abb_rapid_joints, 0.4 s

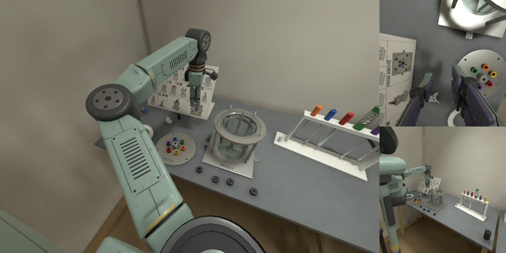R joints -63 106 82 79 75 101 61, 757 209 974, 0 -1 -100, -98 -19 1, 30. Torso joints 619. Base. Head 22 45. Camera 232 30 1351, 66 26 -70, 37 -93 0
MoveAbsJ [-62.8,106.4,81.8,78.9,74.9,101.0,60.6], vmax, fine, tool0;
g_MoveTo 29.7;
Set_torso [618.6];
Set_base [0.0,0.0,0.0];
Set_head [21.7,44.6];

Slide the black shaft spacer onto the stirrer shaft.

MoveAbsJ [-60.4,102.4,86.8,64.6,80.1,98.5,69.5], vmax, fine, tool0;
Set_base [-0.1,-0.1,0.0];
